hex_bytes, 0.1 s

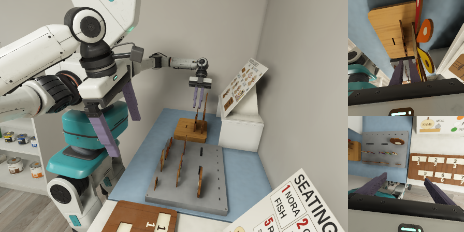R -107 250 468, 22 95 21, -20 25 -95, 128. L 158 390 1100, -10 83 -55, 98 0 -18, 18. Base. Camera 531, 3 39 92, 100 -7 0

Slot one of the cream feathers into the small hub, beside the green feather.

8008008008008008000007077F389F8028567FEDB7800800800
